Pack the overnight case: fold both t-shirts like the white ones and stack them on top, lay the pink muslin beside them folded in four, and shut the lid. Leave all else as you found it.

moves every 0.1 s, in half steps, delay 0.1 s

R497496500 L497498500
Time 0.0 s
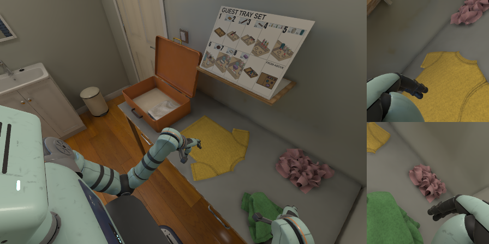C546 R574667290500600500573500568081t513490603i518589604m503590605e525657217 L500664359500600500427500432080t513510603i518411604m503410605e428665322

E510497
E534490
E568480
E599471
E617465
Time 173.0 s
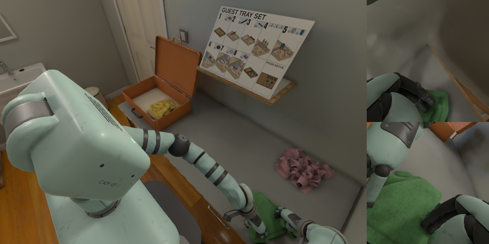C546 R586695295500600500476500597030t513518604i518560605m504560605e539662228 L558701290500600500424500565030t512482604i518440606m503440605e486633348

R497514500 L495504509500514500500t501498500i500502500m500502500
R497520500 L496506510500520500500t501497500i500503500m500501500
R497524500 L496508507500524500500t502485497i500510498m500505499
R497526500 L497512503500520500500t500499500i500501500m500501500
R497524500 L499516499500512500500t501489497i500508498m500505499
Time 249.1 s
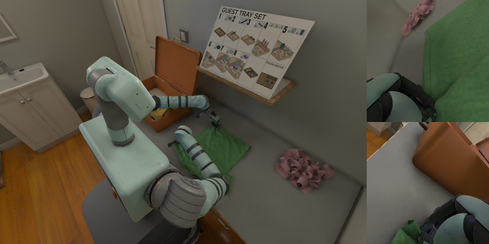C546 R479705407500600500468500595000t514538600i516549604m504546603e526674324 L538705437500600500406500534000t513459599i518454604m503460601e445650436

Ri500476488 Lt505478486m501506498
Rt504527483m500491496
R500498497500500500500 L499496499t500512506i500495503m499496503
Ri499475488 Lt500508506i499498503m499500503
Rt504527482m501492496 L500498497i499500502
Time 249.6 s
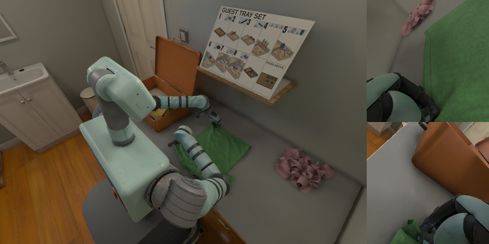C546 R479705407499600500468500595000t514539601i517549604m503544603e526674324 L538705437500600500406500534000t513455599i518457603m504459603e446650436

Rt504528482i499474487 Lt500504504i499503501m500502502
Lt501502502i500505499m500502501
Rt504529481 Lt501501501i500506498
Rm502493497 L500498497t502493497i499509496m500505498
Ri499474486 L500492497t503481491i497517492m501508495
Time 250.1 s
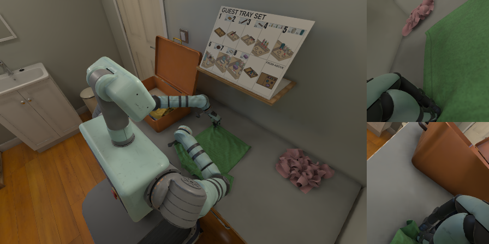C546 R479705406499600500468500595000t514538602i517549605m503543602e526674324 L538704437500600500406500534000t512458604i519456606m503461605e446650436

Rm501492496 L500490497t503485493i497514494m501505496
L500490497t502496498i498508497m501501498
R499500499 L499490499t501511502i499497500m500492500
Lt501516502i500491500m500490501
Lm500490501
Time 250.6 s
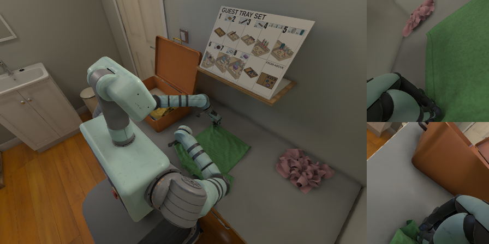C546 R479705407499600500468500595000t515538602i518549605m504543603e526674324 L538703437500600501406500534000t512456602i519457606m503460605e445650437

Li500496499
Lt500506501i499499500
hold
L497496497t500503500i499498500m500497500
Lt500503500
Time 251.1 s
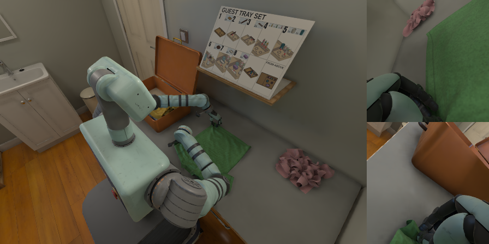C546 R479705407499600500468500595000t515538602i517549605m504543603e526674324 L538703437500600500406500534008t513471604i518450605m503450606e445650437

hold
hold
L499496499t500503500i500497500m500497500
hold
hold
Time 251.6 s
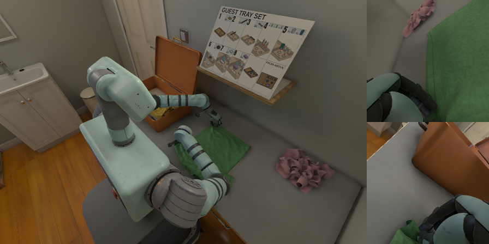C546 R479705407499600500468500595000t515538602i517549605m504543603e526674324 L538703437500600500406500534015t513475604i518447605m503446606e445649437

hold
L497496497t500503500i500497500m500497500
L496496499t500501500i500499500m500499500
Lt500505500i500495500m500496500
L496496499t500501500i500499500m501500500
L496498499t500504500i500496500m500496500
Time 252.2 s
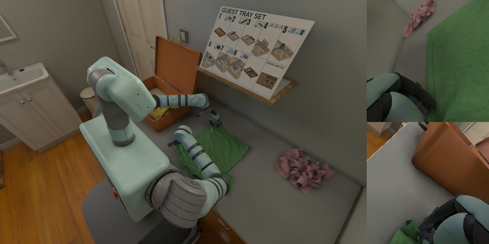C546 R479705407499600500468500595000t515538602i517549605m504543603e526674324 L537703437500600501406500534022t512478604i518443605m503443606e444649437

L496498499
L496498499
hold
hold
hold
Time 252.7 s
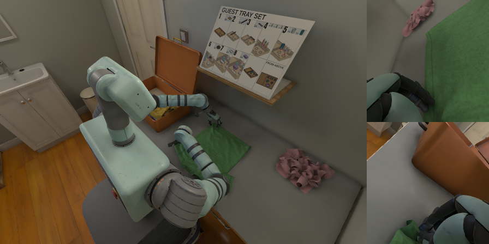C546 R479705407499600500468500595000t515538602i517549605m504543603e526674324 L536703437500600500406500534029t512481604i518439605m503439606e444650438

hold
L499500499
L496502499
L494504500
L494504500
L497504500
L497504500
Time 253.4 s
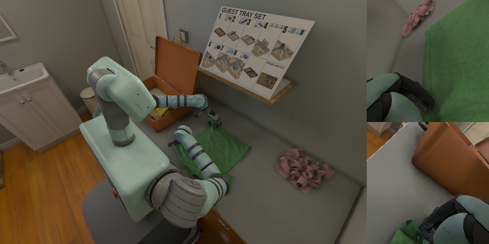C546 R479705407499600500468500595000t515538602i517549605m504543603e526674324 L536704438500600500406500534029t512482604i518439605m503439606e443650438

hold
L497500500499500501500m500501500
hold
L499502499500500500500
Lm501501500
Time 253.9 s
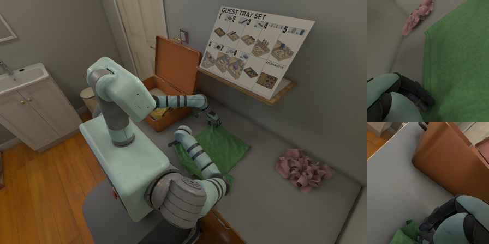C546 R479705407499600500468500595000t515538602i517549605m504543603e526674324 L535704438500600500406500534030t512482604i518439605m503439605e443651437

L497500497
hold
Li500500501m500501500
Lt500497500i500502500m500503500
L500500497t501492498i500504499
Lt502477493i499515496m500508498
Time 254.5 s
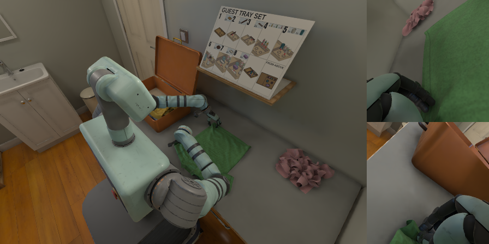C546 R479705407499600500468500595000t515538602i517549605m504543603e526674324 L536705438501600500406501534025t513479604i518441605m504441605e443651437

L503502497t504466485i499523492m500512496
Lt504468483i499522491m500513495
L503498497t503477487i500517492m500510496
L503496497i500518492m500507498
L503498497t505477487i503519492
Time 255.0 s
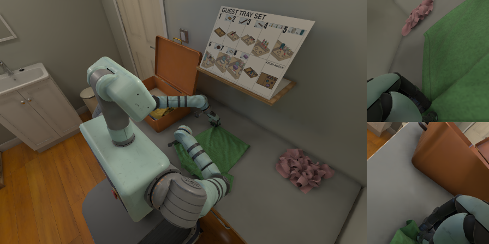C546 R479705407499600500468500595000t515538602i517549605m504543603e526674324 L536705437500600500406500534000t512462600i513450603m503452602e444651437

L503498497t505476486i502521491m501507498
L503498497t504475485i500522490m500508497
L503500497t504474484i500523489m500508497
Lm500509497
L501500496t504473483i499523488m501508496
Lt503472482i499524488m501508496
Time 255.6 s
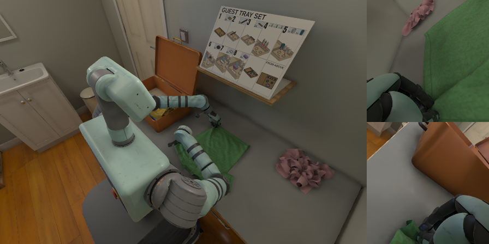C546 R479705407499600500468500595000t515538602i517549605m504543603e526674324 L537705437500600500406500534000t515462601i518451604m503455603e445651436

Lt503472482i498524488m501508496
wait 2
Lt503471481i498525487m500509495
hold
R501498499
R503488497503500503500 L500498497503500503500
R504474493506500505500 L501492496506500505500t503470481
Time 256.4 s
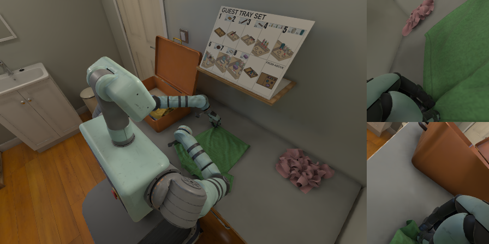C546 R479705407499600500468499595000t515538602i517549605m504543603e526674323 L537705437500600500406500534000t515463601i518451605m503456603e445650437

R509462487509500505500 L504486493509500508500m501508496
R513456482510502507500 L505482491510500509500
R516456477510500509500 L507480490510500509500m501509496
R519460474510500509500 L508480488510500509500t503470480i498526486
R524466471510500509500 L508484488509500508500m501509495
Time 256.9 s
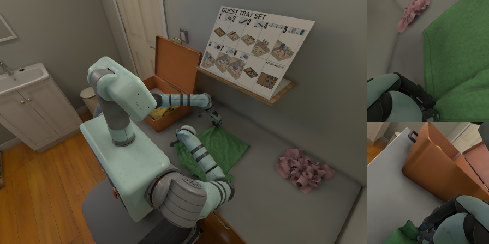C546 R482695403492599509469489594000t515538602i517549605m504543603e532674317 L539702436492599508406490533000t515462602i518451605m503457603e449646437

R530470467509500508500 L509486487509502508500i498527486
R530476465509500508500i498473486 L511486485509502508500
R531478463509500508500 L511486485509500508500
R531482463509500508500 L511488485507500507500m500509495
R532488462509500508500t503530480 L511492485507500507500t504469480
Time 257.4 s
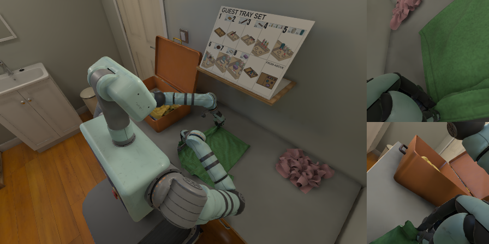C546 R490688394484597518471478593000t515538602i518549605m504542603e539674303 L541698433485597516408480533000t515462602i518451605m504457603e455642435

R534494460509500508500 L511494485509500508500
R532500462509500508500i497473485m500492496 L509494484509500508500
R532502462509500508500 L511494485509500505500i498527485m500510494
R532504462509500508500 L511496485509500505500
R531510463509500508500t503530480i497472485 L509500487509500508500i498528485
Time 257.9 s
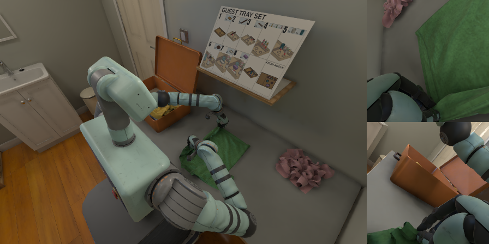C546 R498687385477594526473469591000t515539602i518549606m503540602e543672288 L544698430479595523409472531000t515462602i518451606m504457604e461640432

R530516465509500508500e501488436 L509502487509500508500t503469479
R527524468510500509500e499488442 L508504488509500508500m502509495
R523532472510498509500t504530480e500486449 L508504488510500509500
R519538476510498509500 L505508491510500509500
R515538481510500512500 L504510493512500508500
